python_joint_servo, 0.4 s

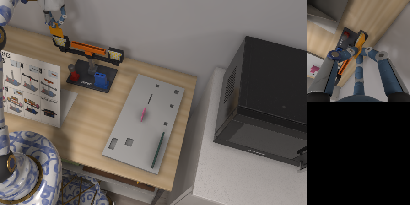R joints -21 50 -30 49 28 88 -2, 640 120 300, -4 11 -99, 100 2 -4, 2, tips 0 -10 147, 6 6 146, -7 6 146. Torso joints 585. Base. Camera -3 -415 1018, 49 6 -87, 26 -96 8
arm.servo_j([-0.368, 0.864, -0.515, 0.854, 0.494, 1.540, -0.034])
arm.gripper.move(0.002)
arm.move_thumb(0.000, -0.010, 0.147)
arm.move_index(0.006, 0.006, 0.146)
arm.move_middle(-0.007, 0.006, 0.146)
torso.move(0.585)
base.move(0.000, 0.000, 0.000)

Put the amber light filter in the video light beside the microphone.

arm.servo_j([-0.372, 0.857, -0.514, 0.882, 0.492, 1.521, -0.047])
arm.gripper.move(0.000)
arm.move_thumb(0.000, 0.000, 0.142)
arm.move_index(-0.002, -0.002, 0.140)
arm.move_middle(0.001, -0.001, 0.141)
